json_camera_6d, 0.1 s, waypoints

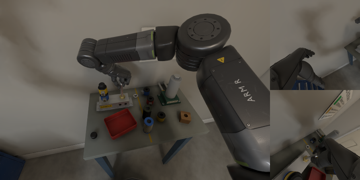R -67 -23 538, -3 71 70, 84 -36 40, 2, tips 14 35 124, 16 58 125, 7 44 64, -10 42 57, -22 41 51. L -450 -96 244, -3 71 70, 21 69 -69, 96, tips 15 12 123, 21 -106 124, 4 -106 125, -13 -107 122, -28 -104 102. Base. Head -12 38. Camera 1304, 3 -71 -70
{"right": {"position": [-0.067, -0.023, 0.538], "rotation": [-0.534, -0.607, 0.588, 0.845, -0.356, 0.399], "gripper": 0.002, "thumb": [0.014, 0.035, 0.124], "index": [0.016, 0.058, 0.125], "middle": [0.007, 0.044, 0.064], "ring": [-0.010, 0.042, 0.057], "little": [-0.022, 0.041, 0.051]}, "left": {"position": [-0.450, -0.096, 0.244], "rotation": [0.976, -0.131, 0.172, 0.215, 0.690, -0.691], "gripper": 0.096, "thumb": [0.015, 0.012, 0.123], "index": [0.021, -0.106, 0.124], "middle": [0.004, -0.106, 0.125], "ring": [-0.013, -0.107, 0.122], "little": [-0.028, -0.104, 0.102]}, "base": [0.000, 0.000, 0.000], "head": [-0.217, 0.664]}

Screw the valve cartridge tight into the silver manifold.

{"right": {"position": [-0.065, -0.024, 0.537], "rotation": [-0.987, -0.132, 0.095, 0.160, -0.688, 0.707], "gripper": 0.006, "thumb": [0.015, 0.032, 0.124], "index": [0.016, 0.060, 0.126], "middle": [0.007, 0.043, 0.064], "ring": [-0.009, 0.041, 0.057], "little": [-0.021, 0.040, 0.053]}, "left": {"position": [-0.448, -0.096, 0.243], "rotation": [0.976, -0.131, 0.172, 0.214, 0.691, -0.690], "gripper": 0.096, "thumb": [0.015, 0.012, 0.123], "index": [0.021, -0.106, 0.124], "middle": [0.004, -0.106, 0.125], "ring": [-0.013, -0.107, 0.122], "little": [-0.028, -0.104, 0.102]}, "base": [0.000, 0.000, 0.000], "head": [-0.218, 0.659]}
